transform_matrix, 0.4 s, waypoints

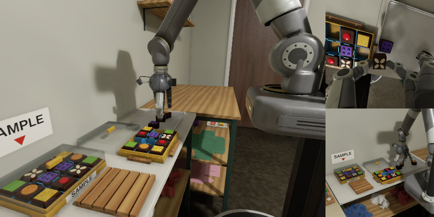R 500 -73 91, 1 -3 -100, 22 -98 4, 34, tips 0 -31 176, 30 106 171, 0 27 177, -30 107 170. Camera 241 657 336, 31 -91 -28, -95 -32 0
matrix: 0.976 0.217 0.011 0.500 0.218 -0.975 -0.034 -0.073 0.003 0.035 -0.999 0.091; gripper: 0.034; thumb: 0.000 -0.031 0.176; index: 0.030 0.106 0.171; middle: 0.000 0.027 0.177; ring: -0.030 0.107 0.170

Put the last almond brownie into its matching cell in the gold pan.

matrix: 0.569 0.821 0.032 0.524 0.822 -0.569 -0.021 0.009 0.000 0.038 -0.999 0.091; gripper: 0.020; thumb: 0.000 -0.027 0.175; middle: 0.000 0.022 0.176
